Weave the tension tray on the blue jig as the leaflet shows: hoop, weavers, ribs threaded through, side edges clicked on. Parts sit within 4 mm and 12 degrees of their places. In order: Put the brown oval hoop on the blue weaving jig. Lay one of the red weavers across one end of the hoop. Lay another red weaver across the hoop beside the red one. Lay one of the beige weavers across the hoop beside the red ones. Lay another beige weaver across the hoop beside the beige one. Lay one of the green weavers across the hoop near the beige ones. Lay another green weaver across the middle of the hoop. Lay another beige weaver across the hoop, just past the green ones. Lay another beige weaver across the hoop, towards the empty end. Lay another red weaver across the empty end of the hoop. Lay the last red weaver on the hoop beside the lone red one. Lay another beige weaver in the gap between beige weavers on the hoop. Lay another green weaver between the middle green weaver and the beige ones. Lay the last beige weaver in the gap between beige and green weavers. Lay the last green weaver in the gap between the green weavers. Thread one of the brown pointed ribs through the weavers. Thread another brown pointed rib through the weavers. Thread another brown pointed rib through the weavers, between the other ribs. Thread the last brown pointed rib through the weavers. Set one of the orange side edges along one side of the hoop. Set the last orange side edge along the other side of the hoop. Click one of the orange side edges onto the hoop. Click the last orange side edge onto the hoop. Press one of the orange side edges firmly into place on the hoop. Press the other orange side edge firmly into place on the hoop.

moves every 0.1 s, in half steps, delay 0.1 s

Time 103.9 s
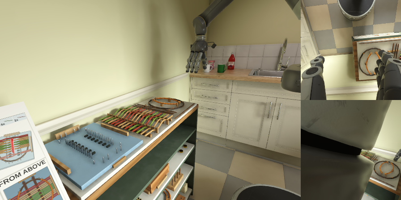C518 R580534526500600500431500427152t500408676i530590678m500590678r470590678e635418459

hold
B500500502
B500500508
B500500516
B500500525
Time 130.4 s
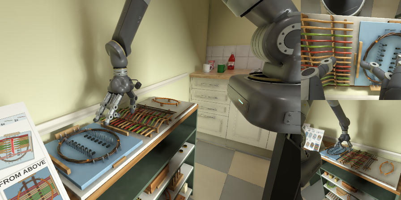C518 R470569422500600499443499418066t500445676i530624657m500534662r470625657e525427386

R532502524t500512488m500488499
R533502526t500512484m500488500
R533500526t500512488m500489500
R532500524t500509493m500495500
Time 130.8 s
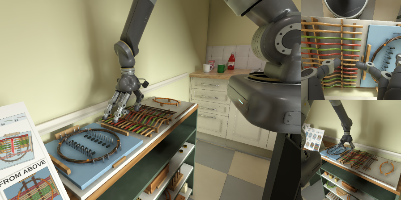C518 R477569427499600499443499418037t500460665i530624657m500521660r470625657e528425389

R530500525t500507498m500496500
R530502525t500505500
R532502524t500505501m500498500
R532500524t500510500e510496510
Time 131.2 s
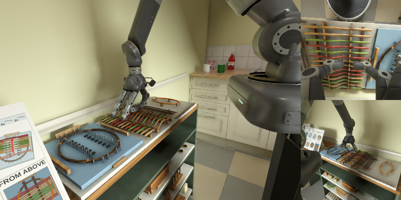C518 R484570433499600499443499418021t500470658i530624657m500515660r470625657e531424393

R533500526t500503499m500498499e510496510
R532500524t500503499i500498502m500496498r500498502e512496513
R531500527t500505500i500501500m500499500r500500499e513498515
R531502527498500501500m500501500e512498516
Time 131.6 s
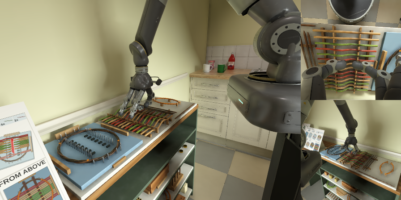C518 R491570438499600499443499418013t500476657i530624657m500512660r470624657e534423395

R533504526t500506500m500502501r500501499e512498516
R530506525t500505500e510500517
R527508527t500501499i500498502m500497499r500503497e508504519
R524510527t500503500i500499500m500501500r500503497e505506521
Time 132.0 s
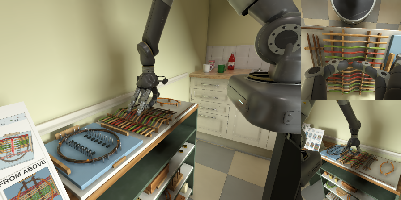C518 R497570443499600498443498418009t500481658i530625657m500513660r470621660e537422399

R523512528t500501499i500499501m500498499r500502498
R517512524t500502500i500501499m500502500r500505496
R513510518
R507506510m500501501r500503497
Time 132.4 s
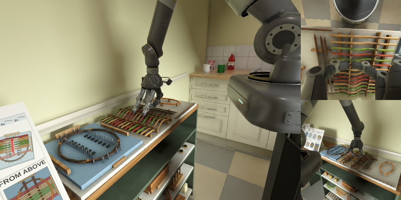C518 R503573450499600498443498418005t500484657i530623659m500512659r470622660e538424404

hold
hold
hold
hold
R502514499
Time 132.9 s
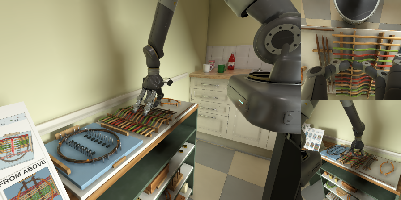C518 R504574451499600498443498418006t500484657i530623658m500513660r470624657e538425405

R502528499
R499540498
R499546498
R500540500
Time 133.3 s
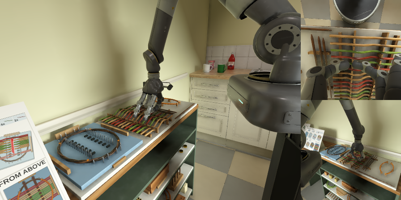C518 R504581451499600498443498418006t500484657i530623658m500513660r470625657e536428408

R500528500
R500512500
Rm500501501
Rm500502502
